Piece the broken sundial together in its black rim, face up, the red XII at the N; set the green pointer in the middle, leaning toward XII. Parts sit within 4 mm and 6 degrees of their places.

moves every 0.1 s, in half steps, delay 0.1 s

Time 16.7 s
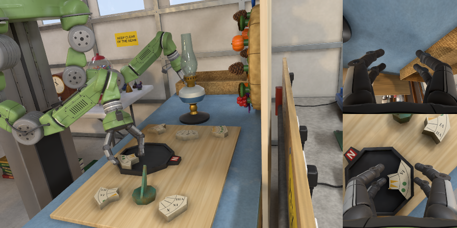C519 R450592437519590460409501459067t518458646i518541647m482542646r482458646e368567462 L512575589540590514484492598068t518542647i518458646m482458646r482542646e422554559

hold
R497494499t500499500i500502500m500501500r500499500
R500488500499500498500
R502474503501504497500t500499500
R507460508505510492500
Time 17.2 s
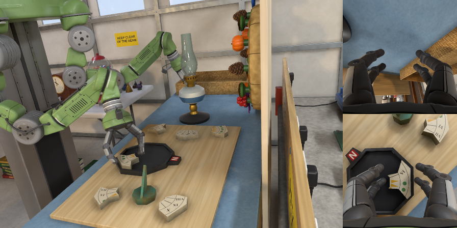C519 R451591437519589460409501459069t518458646i518543647m482543646r482458646e368567462 L512575589540590514484492598068t518542647i518458646m482458646r482542646e422554559

R520460518510522485500
R532468527515534477500
R540482532520544474500
R543492537523548472500
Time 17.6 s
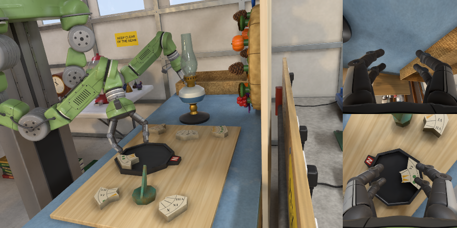C519 R456583442523590463404516479070t518457646i518543647m482543646r482457646e373564462 L512575589540590514484492598068t518542647i518458646m482458646r482542646e422554559

R544498539523548472500
R544498539523548472500
R544498539524548474500
R545498536527548475500
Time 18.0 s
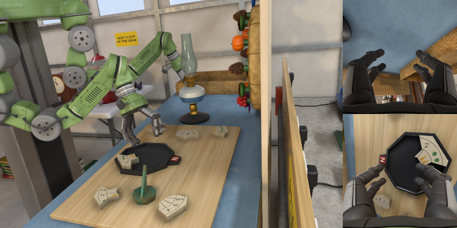C519 R467583451529591469409536520070t518457646i518543647m482543646r482457646e382566464 L512575589540590514484492598068t518542647i518458646m482458646r482542646e422554559

R545498536528550477500
R544498539529550478500
R544498539529550478500
R543498537529548478500
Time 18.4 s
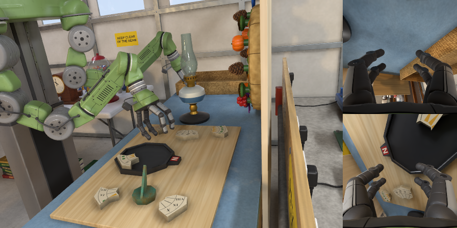C519 R478583460534591476431541559070t518457646i518543647m482543646r482457646e391568466 L512575590540590514484492598068t518542647i518458646m482458646r482542646e422554559

R543498537530548480500
R544498539531550482500
R546498538532550483500
R546500538533550485500
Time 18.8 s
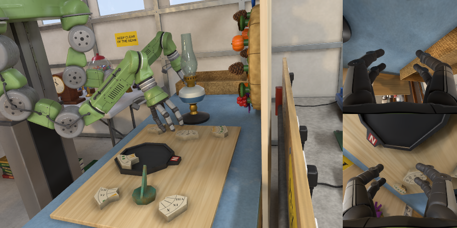C519 R488583469539591482464532588070t518457646i518543647m482543646r482457646e399568469 L512575590540590514484492598068t518542647i518458646m482458646r482542646e422554559

R543502537533550485500
R542504536531548486500
R538506533531542489500
R532508527525536492500
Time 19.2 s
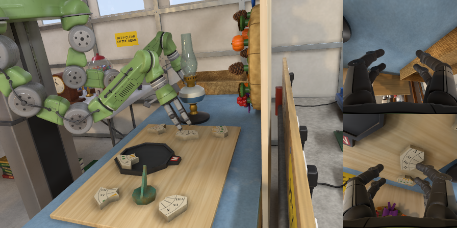C519 R499584477542590489502512599070t518457646i518543647m482543646r482457646e406566471 L512575590540590514484492598068t518542647i518458646m482458646r482542646e422554559

R520506518518524494500
R508502509509512495500
hold
R497500499502500499500
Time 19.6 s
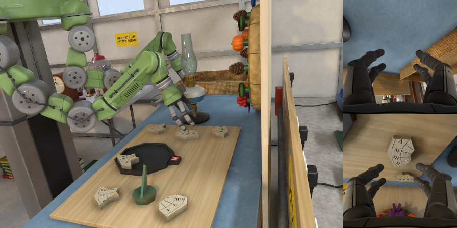C519 R503585481544590492517501598070t518457646i518543647m482543646r482457646e409565472 L512575590540590514484492598068t518542647i518458646m482458646r482542646e422554559

hold
hold
R497502499
R497508499500502500500
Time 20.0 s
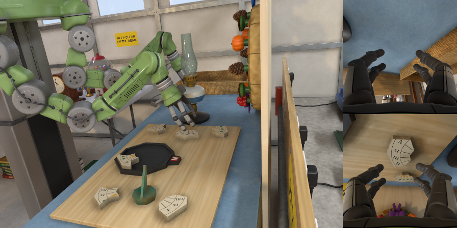C519 R503586481544590492517500599070t518457646i518543647m482543646r482457646e409566472 L512575590540590514484492598068t518542647i518458646m482458646r482542646e422554559

R496520498
R496528498
R496532498
R497532499t500503500i500497500m500497500r500503500
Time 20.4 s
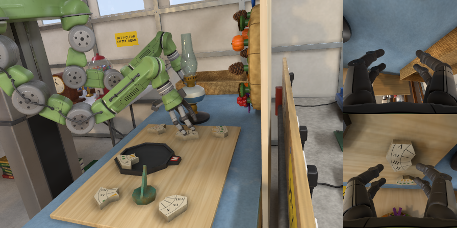C519 R503591481543590492518500598070t518457646i518543647m482543646r482457646e408567472 L512575590540590514484492598068t518542647i518458646m482458646r482542646e422554559

R497524499t500509500i500492500m500491500r500509500
R497514499t500512500i500488500m500488500r500512500
Rt500512500i500488500m500488500r500512500
Rt500501500i500488500m500488500r500512500
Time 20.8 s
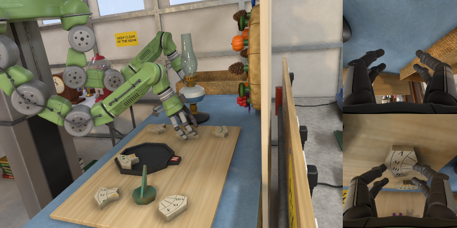C519 R503595481543590492518500598053t518466647i518535647m482534646r482466647e406569472 L512575590540590514484492598068t518542647i518458646m482458646r482542646e422554559

Rt500501500i500499499
Rt500508498i500489497m500493498r500507498
Rt500517496i500481494m500487495r500513495
Rt500521495i500473493m500482493r500519493
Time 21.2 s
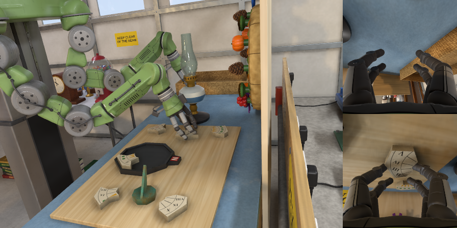C519 R503595481543590492518500598052t518466647i518534647m482523645r482477646e406569472 L512575590540590514484492598068t518542647i518458646m482458646r482542646e422554559

Ri500473493r500515495
Rt500521495i500471492m500490497r500510497
Rm500496499r500504499
Rm500498500
